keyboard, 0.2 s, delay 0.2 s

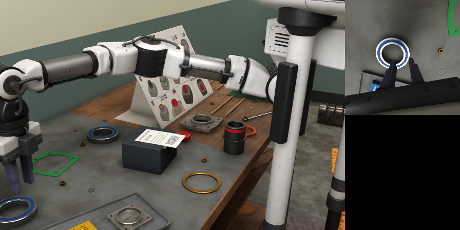R -319 440 700, 1 100 0, 35 -1 93, 29. Base. Camera 1360, 0 38 93, 100 0 0

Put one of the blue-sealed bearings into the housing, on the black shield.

> a1 f1 s1
